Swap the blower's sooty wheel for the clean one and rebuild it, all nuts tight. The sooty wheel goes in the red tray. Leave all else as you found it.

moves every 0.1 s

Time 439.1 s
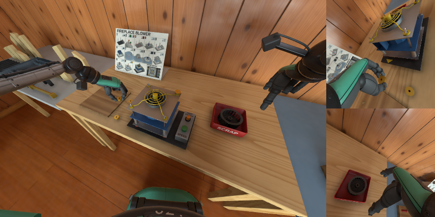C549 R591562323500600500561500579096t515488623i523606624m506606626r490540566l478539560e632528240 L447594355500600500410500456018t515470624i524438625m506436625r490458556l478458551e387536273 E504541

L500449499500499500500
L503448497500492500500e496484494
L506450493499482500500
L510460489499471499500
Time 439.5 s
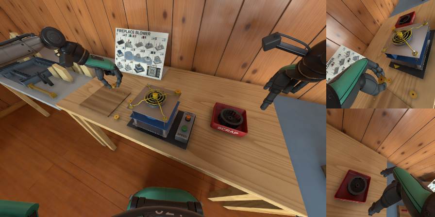C549 R591561323500600500561500579096t515488623i523606624m506606626r490540566l478539560e632528240 L447575355500600501414500449018t515470624i524438625m506436625r490457556l478458551e385530270 E504541

L513472486500462499500
L514482484500457499500
L515489484500456499500
L515493485499456499500
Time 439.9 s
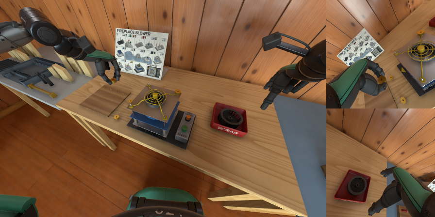C549 R591561323500600500561500579096t515488623i523606624m506606626r490540566l478539560e632528240 L453563348500600500463500407018t515470624i524438625m506436625r490457556l478458551e383527267 E504541

L515496485499456499500e512489520
L515498485500456500500e518487528
L515500485499456500500e525488535
L515502485499456500500e530489538
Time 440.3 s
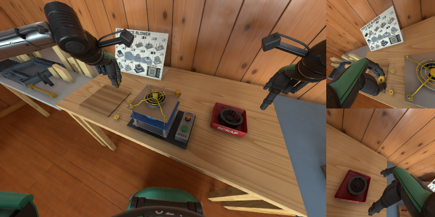C549 R591562323500600500562500579096t515488623i523606624m506606626r490540566l478539560e632528240 L459562341501600501527500404017t515470624i524439625m506436625r490457556l478458551e390523277 E504541

L515502485499456500500e536486538
L515503485498456500500e538479534
Re500500500 L515505485498457500500e541471527
L514506486498457500500e542464520
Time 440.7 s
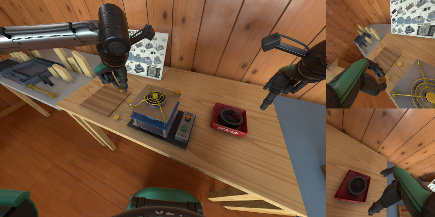C549 R591562323500600500562500579096t515488623i523606624m506606626r490540566l478539560e632528240 L465563336501600501575500434017t515470624i524439625m506436625r490457556l478458551e405514291 E504541

L512508486498457500500e540466514
L510510488499461500500e535472509
L508513491499467500500e530479506
L504513496498478500500e520486503
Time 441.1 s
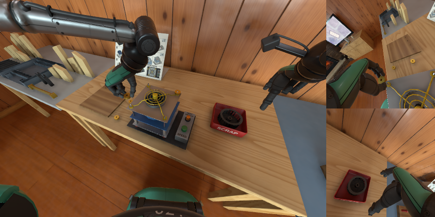C549 R591562323500600500562500579096t515488623i523606624m506606626r490540566l478539560e632528240 L470568331500600501600500492017t515470624i524439625m506436625r490457556l478458551e420502295 E504541

L501511499499488500500e511494502
Le505498501
L500501499
L500500499
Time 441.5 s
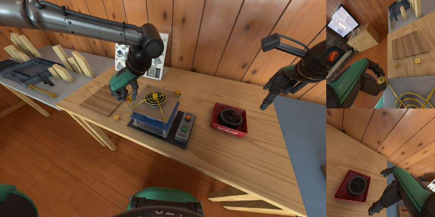C549 R591562323500600500561500579096t515488623i523606624m506606626r490540566l478539560e632528240 L470571330499600501600501503017t515470624i524439625m506436625r490457556l478458551e423500296 E504541

hold
L500500500
L499504499
L499508498e501497499
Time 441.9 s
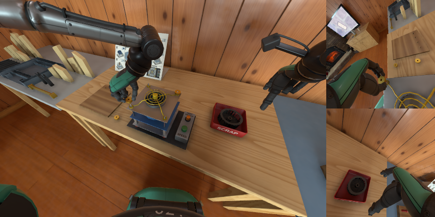C549 R591562323500600500561500579096t515488623i523606624m506606626r490540566l478539560e632528240 L470572330500600500600500503017t515470624i524439625m506436625r490457556l478458551e423500296 E504541

L499510499e504495499
L500509499e505496500
L500508499e504499501
L500506500
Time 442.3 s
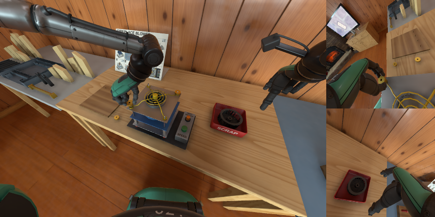C549 R591562323500600500562500579096t515488623i523606624m506606626r490540566l478539560e632528240 L470576330500600500600500503018t515470624i524439625m506436625r490457556l478458551e425499296 E504541

hold
hold
hold
hold
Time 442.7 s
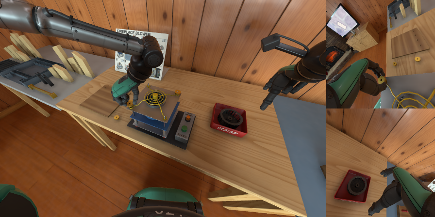C549 R591562323500600500561500579096t515488623i523606624m506606626r490540566l478539560e632528240 L470577330500600500600500503017t515470624i524439625m506436625r490457556l478458551e425499296 E504541

L500500499t501485495m500508497
L500502498t502483495i499506498
L500503498499500499500t502482495m499509497
L500502498499501499500i499507498
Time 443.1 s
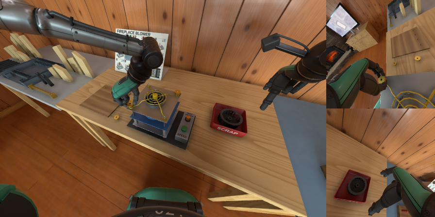C549 R591562323500600500561500579096t515488623i523606624m506606626r490540566l478539560e632528240 L470577329500600500600500503017t517469624i524439625m506436625r490457556l478458551e425500296 E504541

L500501498500507500500t500483495
L500500498500517500500
L500499498500533500500
L500499498501548500500e476493484
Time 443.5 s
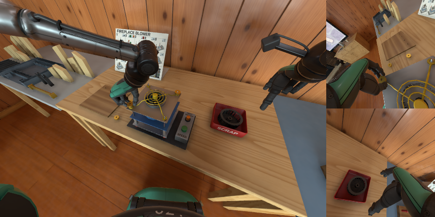C549 R591562323500600500561500579096t515488623i523606624m506606626r490540566l478539560e632528240 L470578329500600500597499477017t518469625i524439625m506437625r490457556l478458551e421499294 E504541

L499499498501555501500t497483494
L499499498501556501500
L499499498500556501500
L498499498500557500500
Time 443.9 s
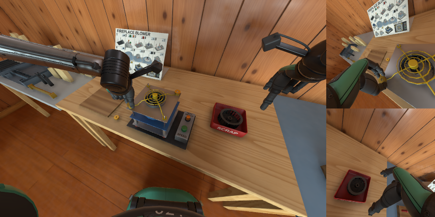C549 R591562323500600500561500579096t515488623i523606624m506606626r490540566l478539560e632528240 L470578329500600499540499408017t518469624i524438625m506437625r490457556l478458551e405500284 E504541

L498499498501557500500e445540461
L498499499501555500500t496483494
L497499500501551500500
L497499500501547500500
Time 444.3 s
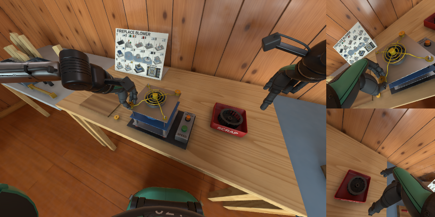C549 R591562323500600500561500579096t515488623i523606624m506606626r490540566l478539560e632528240 L471578328500600499463499407017t517469624i524438626m506436625r490457556l478458551e387515269 E504541

L497499500501545500500
L497499501501544500500
L497499502501543499500t496485495
L498499502501544499500e501512509
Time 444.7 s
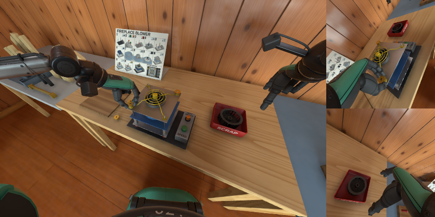C549 R591562323500600500561500579096t515488623i523606624m506606626r490540566l478539560e632528240 L470578328499600499419499442017t516469624i524438626m506436625r490457556l478458551e383520265 E504541

Re500498500 L498499502501546500500e506514517
L498500503500548500500
L499500503500552500500
L499500502500555500500
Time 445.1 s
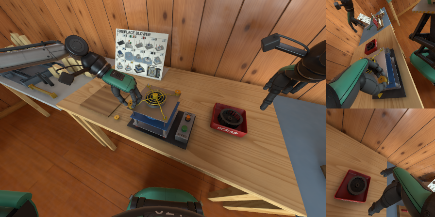C549 R591562323500600500562500579096t515488623i523606624m506606626r490540566l478539560e632527240 L470578328499600500400499510017t515469624i524438626m506435625r490457556l478458551e388524275 E504541

L500500502500556500500e531499539
L501500502500556500500
L501500501500556501500e538495535
L502500501500556501500
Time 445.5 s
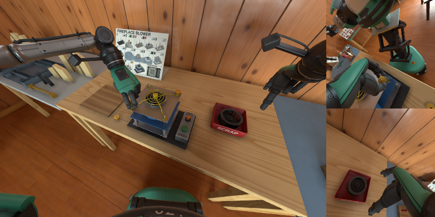C549 R591562323500600500562500579096t515488623i523606624m506606626r490540566l478539560e632527240 L470578329501600500440500580017t515469624i524439625m506436625r490457556l478458551e402523290 E504541

L502500501500557501500e539491526
L502500500500544501500
L503499499500522501500
hold
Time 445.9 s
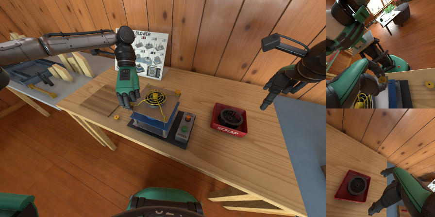C549 R591562323500600500561500579096t515488623i523606624m506606626r490540566l478539560e632527240 L470578329500600500496500600017t515470624i524440625m506436625r490457556l478458551e413521298 E504541

L502500499
hold
Lt499491498i499503499m500504498
Lt500499500i500499500m500501500
L502500499500499500500t500501500m500499500
